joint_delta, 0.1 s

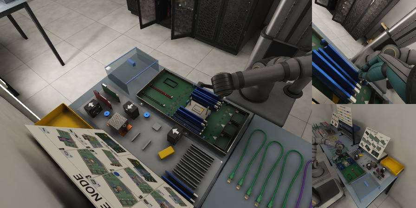R joints -58 41 -93 111 15 101 131, 291 -103 48, 0 0 -100, -100 -1 0, 0, tips 12 37 104, 18 44 106, 4 41 102. Torso joints 368. Base. Camera 824 6 684, -42 -40 -81, -63 78 -5

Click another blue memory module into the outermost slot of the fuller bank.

R500500499499498501499500t502505498i500495498m500501502 T498 B500500500
